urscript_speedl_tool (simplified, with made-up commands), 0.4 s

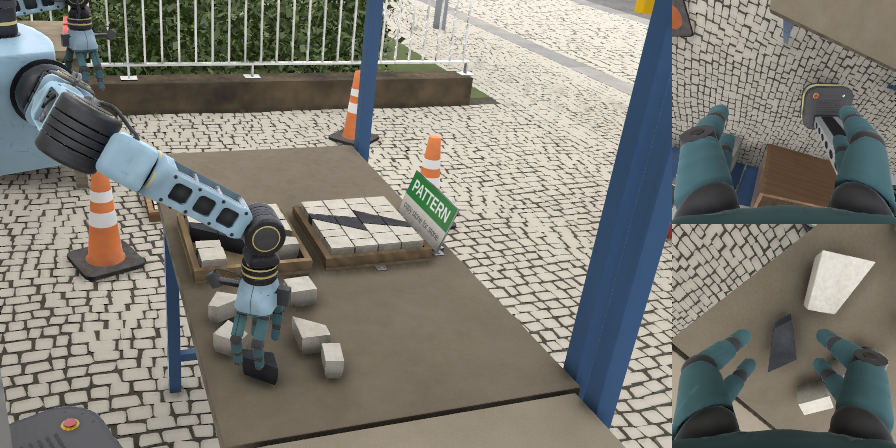R -81 745 1051, 0 100 1, 24 -1 97, 67, tips 19 -42 131, 19 42 131, -19 42 131, -19 -41 131. L -619 556 1915, 0 100 0, 62 0 -79, 112, tips 19 66 131, 19 -66 131, -19 -66 131, -19 66 131. Base. Camera 1646, 3 44 90, 100 -7 0

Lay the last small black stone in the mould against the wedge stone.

right: speedl(in_tool([-0.001, 0.000, -0.001, 0.00, 0.00, 0.00]), a=5)
right: rq_move(101)
right: set_thumb([0.000, 0.000, 0.000])
right: set_index([0.000, 0.000, 0.000])
right: set_middle([0.000, 0.000, 0.000])
right: set_ring([0.000, 0.000, 0.000])
left: speedl(in_tool([0.000, -0.001, 0.000, 0.00, 0.00, 0.00]), a=5)
left: rq_move(0)
left: set_thumb([0.000, 0.000, 0.000])
left: set_index([0.000, 0.000, 0.000])
left: set_middle([0.000, 0.000, 0.000])
left: set_ring([0.000, 0.000, 0.000])
set_base([0.000, 0.000, 0.000])
